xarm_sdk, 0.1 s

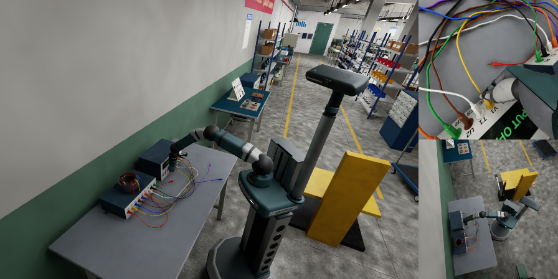R 438 -538 58, -19 -65 -73, 47 59 -65, 0, tips 20 45 125, 17 52 126, 6 45 63. Base. Camera 698 741 1108, -33 -79 -51, -94 34 8
arm.set_servo_cartesian([437.7, -538.2, 58.0, -138.2, 11.3, 151.2])
arm.set_gripper_position(0)
arm.move_thumb(20.4, 44.8, 124.9)
arm.move_index(16.9, 52.3, 125.9)
arm.move_middle(6.4, 44.8, 63.2)
base.move(0.0, 0.0, 0.0)

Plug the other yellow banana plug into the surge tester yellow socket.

arm.set_servo_cartesian([437.5, -541.5, 57.3, -137.9, 12.2, 151.3])
arm.move_thumb(15.2, 33.2, 124.4)
arm.move_index(15.3, 60.4, 125.4)
arm.move_middle(6.4, 44.7, 72.0)
base.move(-0.1, 0.0, 0.0)
